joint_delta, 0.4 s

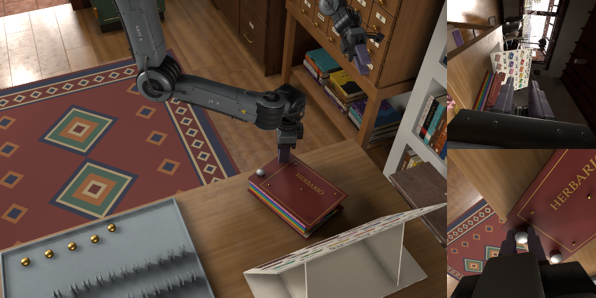R joints 5 5 -26 82 -54 -82 43, 367 -69 79, 0 0 -100, 60 -80 0, 24. L joints 12 62 -73 89 33 33 -42, 429 260 225, 68 -73 -8, -2 -13 99, 29. Torso joints 685. Base. Camera 801 -876 1081, -43 53 -73, 79 62 -2

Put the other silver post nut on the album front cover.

R444482508541767475756476 L500500500501500500500500 B500500500
